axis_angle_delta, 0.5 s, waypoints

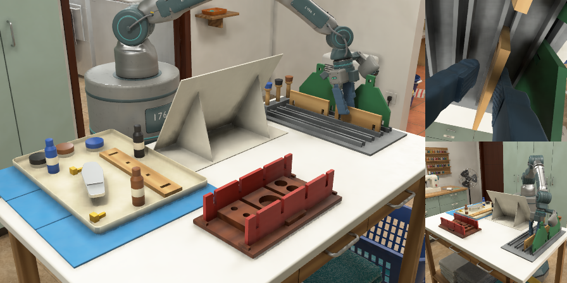R 657 413 924, 28 -2 -96, 5 100 0, 23. Base. Camera 1408 -1034 1513, -63 66 -41, 72 69 -1

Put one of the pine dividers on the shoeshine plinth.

position: 0.0 0.0 -0.1; gripper: 0.0
base: 0.0 0.0 0.0
